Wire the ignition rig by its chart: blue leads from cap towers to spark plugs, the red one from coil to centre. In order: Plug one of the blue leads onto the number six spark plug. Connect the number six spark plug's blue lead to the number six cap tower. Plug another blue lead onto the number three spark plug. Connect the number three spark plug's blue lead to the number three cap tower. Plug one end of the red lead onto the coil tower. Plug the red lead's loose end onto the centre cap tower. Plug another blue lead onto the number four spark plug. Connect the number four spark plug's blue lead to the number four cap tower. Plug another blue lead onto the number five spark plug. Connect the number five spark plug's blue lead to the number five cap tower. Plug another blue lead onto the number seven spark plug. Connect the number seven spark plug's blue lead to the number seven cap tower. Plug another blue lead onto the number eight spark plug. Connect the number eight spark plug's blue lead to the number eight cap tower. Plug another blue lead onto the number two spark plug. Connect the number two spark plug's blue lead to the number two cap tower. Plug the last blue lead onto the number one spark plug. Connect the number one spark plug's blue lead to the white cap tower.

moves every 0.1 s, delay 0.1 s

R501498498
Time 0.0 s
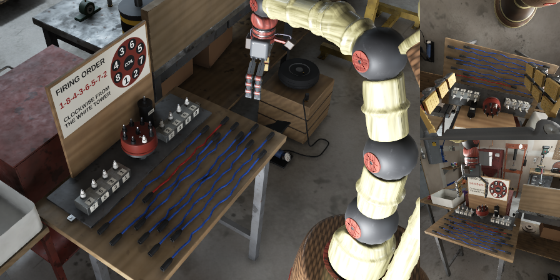C544 R530740556500600499468499405132e580650466

B503498500
B509493500
B519486500
B528480500
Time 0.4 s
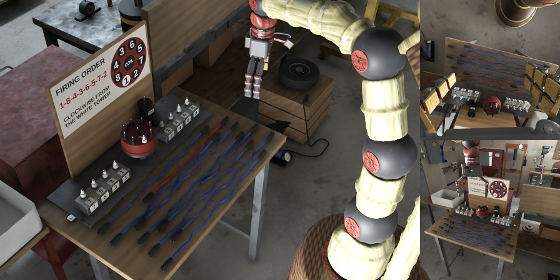C544 R528740558500600499467499405132e578650470

B534475500
B538472500
B538472500
B536474500
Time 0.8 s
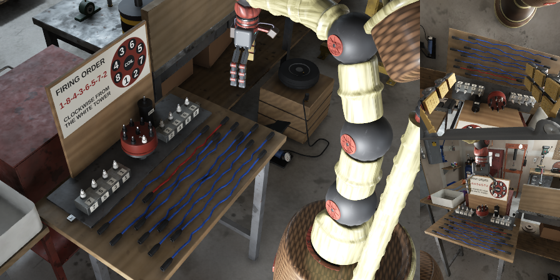C544 R515741576500600499468499405132e567650485

B531478500
B524483500
B514490500
hold
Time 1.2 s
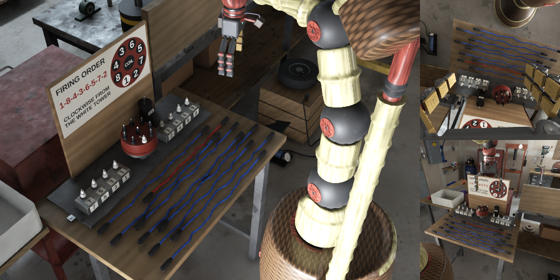C544 R510740584500600499467499405132e561650493

hold
hold
hold
hold
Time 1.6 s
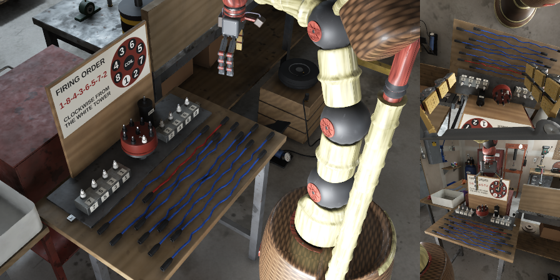C544 R510740583500600499467499405132e561650494

hold
hold
hold
hold
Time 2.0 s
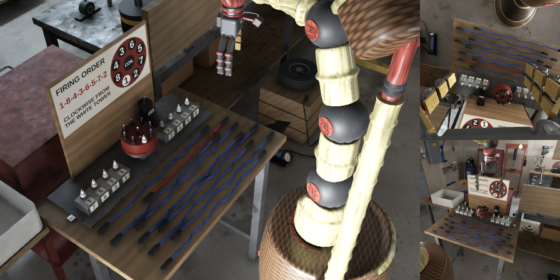C544 R510740584500600499467499405132e561650494

hold
hold
R500502499e498504502
R501508499e498510502
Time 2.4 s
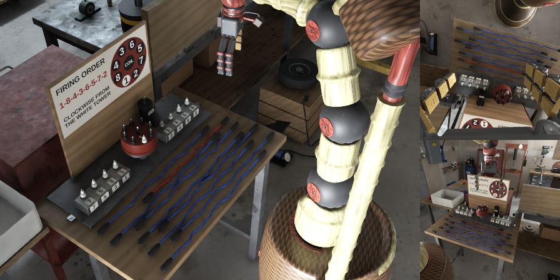C544 R510740584500600499467499405132e560650494

R501516498e499518502
R501522498e498523502
R501527498e498525503
R501525498e498524502
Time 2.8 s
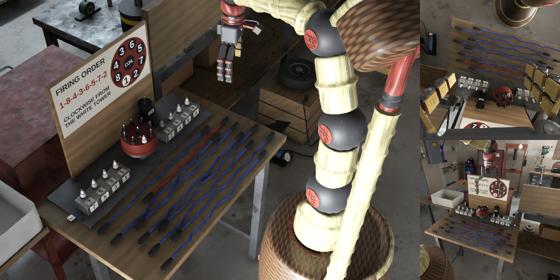C544 R510750584500600499467499405132e560658495

R501523498e498523502
R501520499e499522502
R501519498e498522502
R501518499e499522502
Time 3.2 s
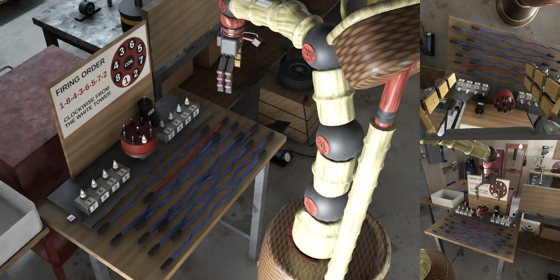C544 R510760584500600499467499405132e560667495

R500519498e499522502
R500520499e498522502
R501519498e498522502
R501516499e499522501
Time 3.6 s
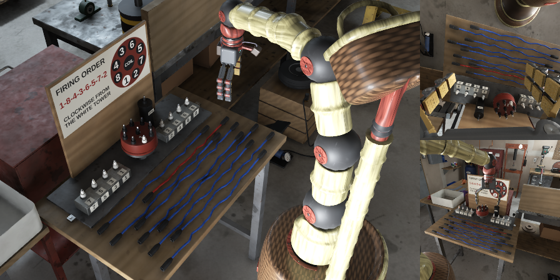C544 R510768584500600499467499405132e560676495

R501511498e499520501
hold
hold
hold
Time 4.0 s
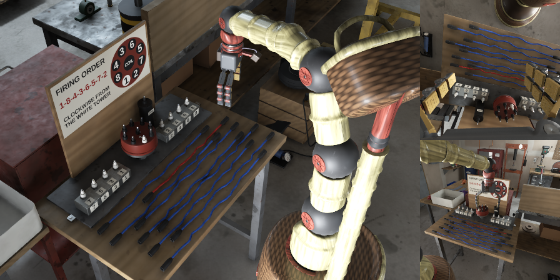C544 R510771584500600499467499405132e561681494

hold
hold
R500500500500501500460
R498505503500505500460
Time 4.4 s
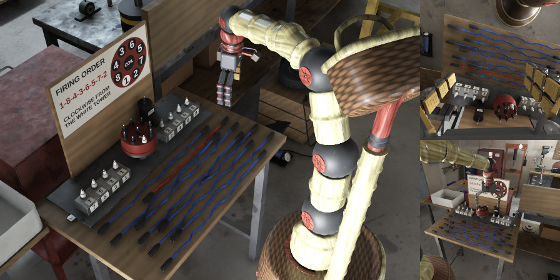C544 R510771584500600499467499406132e560681495

R496513507500511499460
R492524514500520498500
R488533520500527498460
R486539524500532498460
